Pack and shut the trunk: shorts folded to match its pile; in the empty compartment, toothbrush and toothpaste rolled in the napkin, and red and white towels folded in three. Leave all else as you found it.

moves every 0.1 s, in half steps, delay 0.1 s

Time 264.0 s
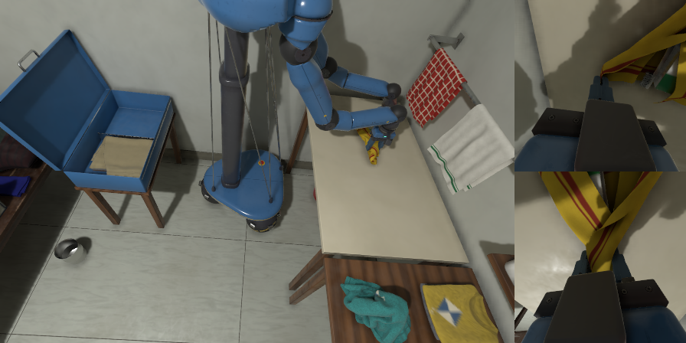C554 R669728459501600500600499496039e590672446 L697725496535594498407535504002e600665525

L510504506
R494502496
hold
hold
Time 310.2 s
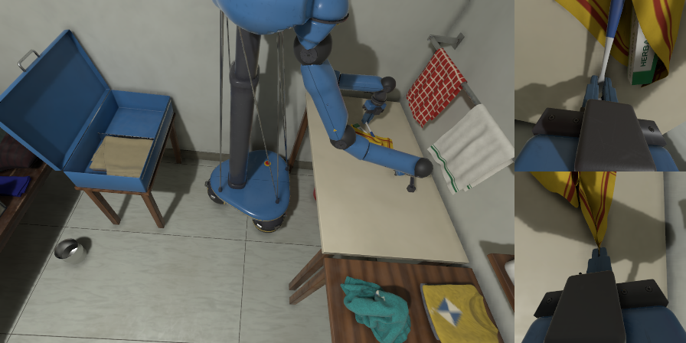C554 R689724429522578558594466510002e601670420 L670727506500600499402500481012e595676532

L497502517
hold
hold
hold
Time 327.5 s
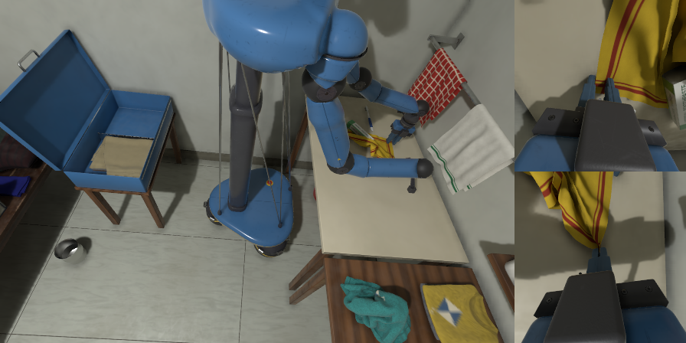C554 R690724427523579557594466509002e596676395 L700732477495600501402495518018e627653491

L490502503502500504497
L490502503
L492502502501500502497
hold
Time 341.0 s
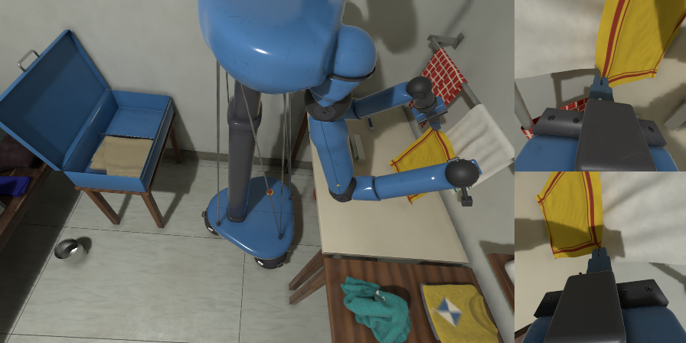C554 R691659378566558548567426498002e594676366 L693658429574567497433574502002e599672461

R450550503494506510500 L450550503501500506500
R448550504493506508500 L447548502500500509500
R450550503493506508500 L450552503500500509500
R452552502494506510500 L453552501500500509500
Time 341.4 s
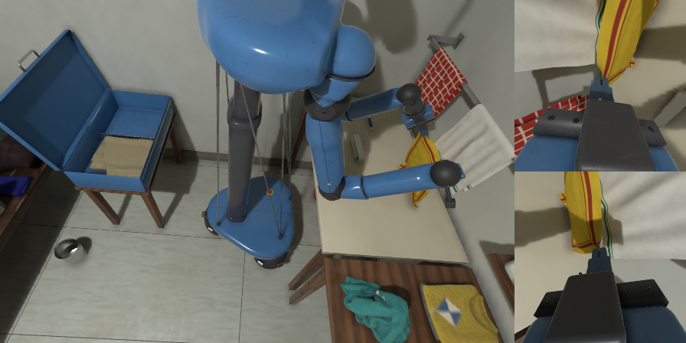C554 R681671378564565541572430498002e581682371 L683669430569572497428569503002e589678465

R452550502495506512500 L453550501501500511500
R452546502496504511500 L453546501501500511500
R452546502496504511500 L452546502499500512500
R452546502495504512500 L453546504499500512500
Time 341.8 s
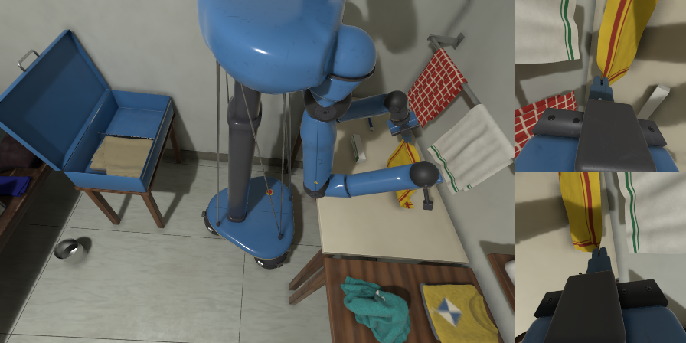C554 R672681378561570537576435497002e572684373 L674679430565576498424565503002e583681468

R452544502495502512500 L454546503501500511500
R452544502495502512500 L453548501501500511500
R452546502495504512500 L453548501501500511500
R452546502496504511500 L453546501502500513500
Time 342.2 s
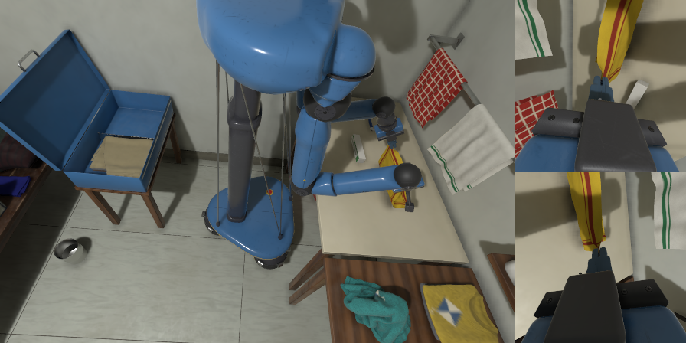C554 R660692379555578532582443498002e558686377 L662691430557582498418557503002e573684474

R452546502496504511500 L452544502500500513500
R450546503495504512500 L452546502499500512500
R450544503495502512500 L452548502500500509500
R452544502496502509500 L452548502500500509500
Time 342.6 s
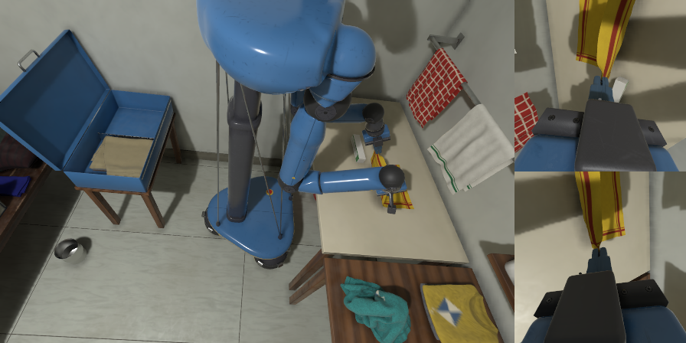C554 R650701379550582528586449497002e550686379 L653701431551586498414551503002e568685477

R452544502496502509500 L452546502500500509500
R449544501496502511500 L452546502501500511500
R449546501498502510500 L450548503501500511500
R450546503496502509500 L452548502500500509500
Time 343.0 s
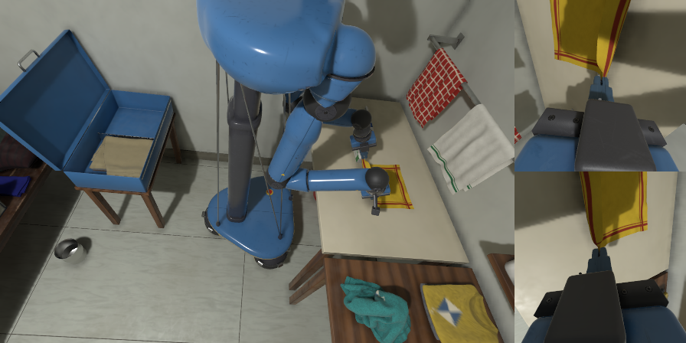C554 R639711380544587525590456497002e539685381 L642711431544590499410544503002e561686483

R452544502496502509500 L452548502500500509500
R450544503496502509500 L450548503500500509500
R449546501496502509500 L450548503500500509500
R453542501497502508500 L455544500500500509500
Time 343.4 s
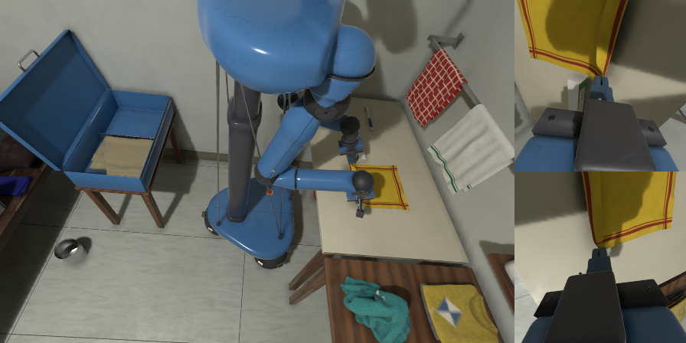C554 R626723380537590521593463497002e526681383 L629724431538593499407538503002e554686490

R471524501498502505500 L473526500
R491508500499500503500 L492506502499502503500
hold
L502500499
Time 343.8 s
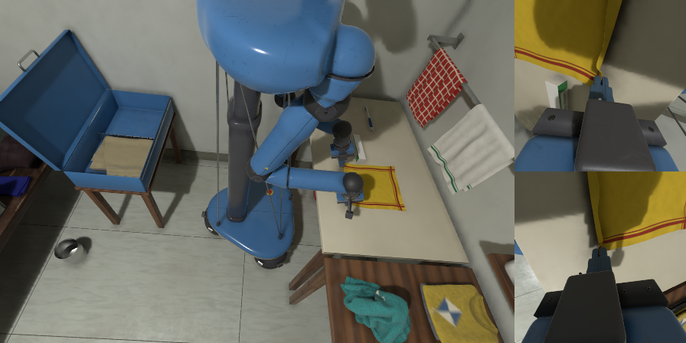C554 R621728380534592520594466497002e523680384 L625728432534594498406534503002e552686492

hold
hold
hold
R502498499 L499498498
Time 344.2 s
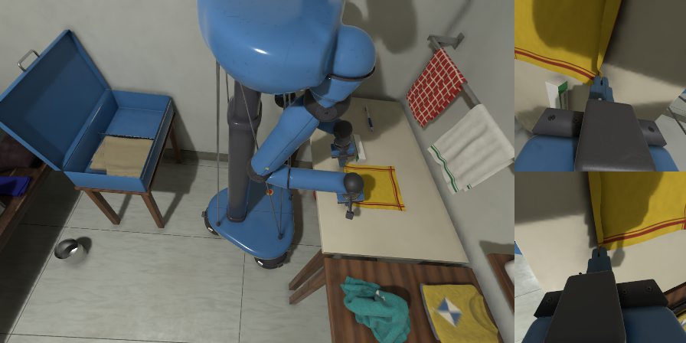C554 R621728380534592520594466497002e523680384 L625728432534594498406534503002e552686492

hold
hold
hold
L500500500
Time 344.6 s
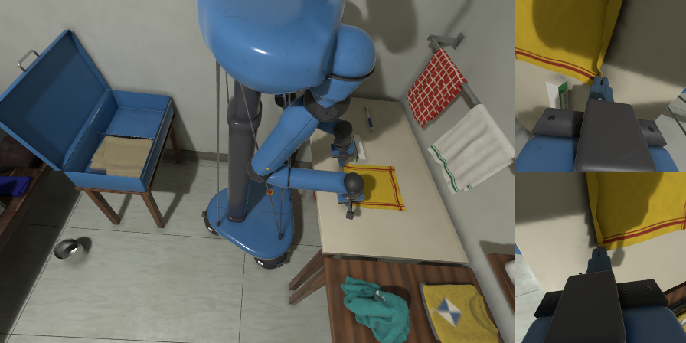C554 R622728380534592520594466497002e523681384 L625728431534594498406534504002e552686492

hold
hold
L498504501
L496508500
L497508499
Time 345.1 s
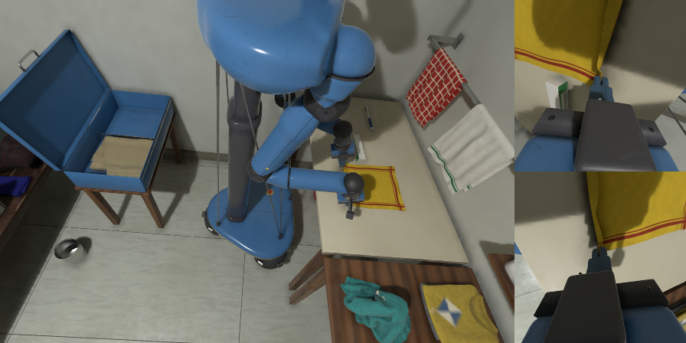C554 R621728380534592520594466497002e523681384 L624729431534594498406534503002e552686492

hold
hold
L500498500
L500498500500500500528
hold
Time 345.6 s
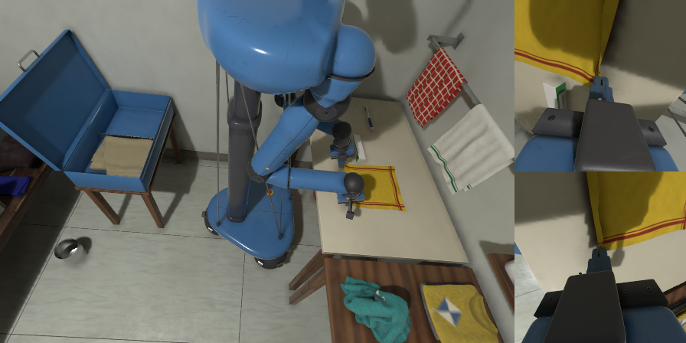C554 R621728380534592520594466497002e523681384 L624729431534594498406534504002e552686492

hold
hold
hold
hold
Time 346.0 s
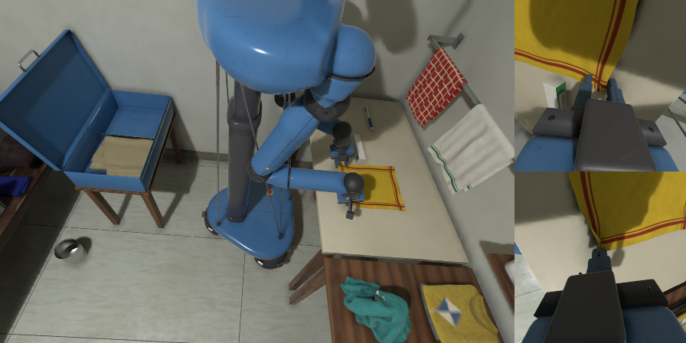C554 R621728380534592520594466497002e523681384 L624729431534594498406534504030e552686492

L498500501
L494496501
L489490501
L488480504500500504500
L490472503501500506500
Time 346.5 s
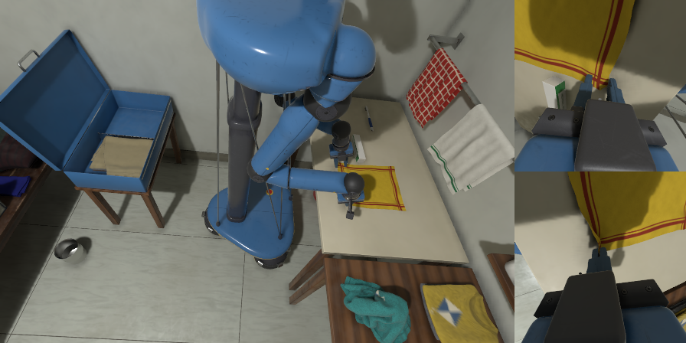C554 R621728380534592520594466497002e523681384 L622728432534594498406534504030e552686493

L496480502501500506500
L500492500
hold
hold
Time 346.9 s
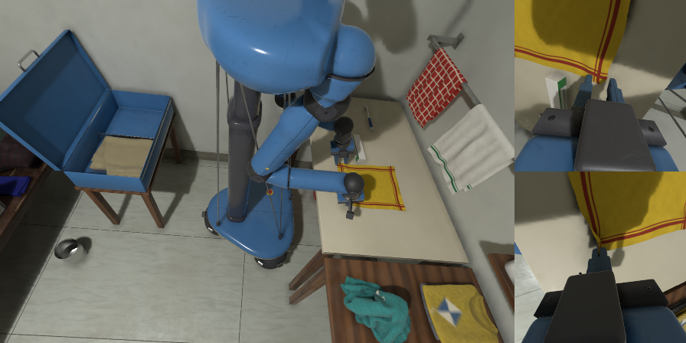C554 R621728380534592520594466497002e523681384 L622724432530595499405530504030e553686491

L521482523501500506534
L543464546501500515500
L549458554500498518500
L548460552502498517500
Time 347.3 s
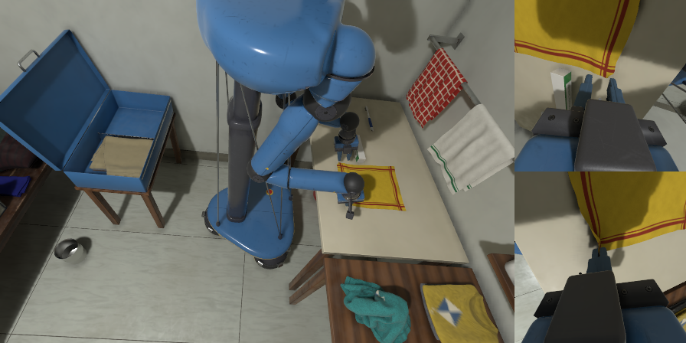C554 R621727380534592520594466497002e523681384 L628719438523597499403523503040e556686487

L544472552501500515500
L540486554502500513500
L538492555501500511500
L538492555501500511500
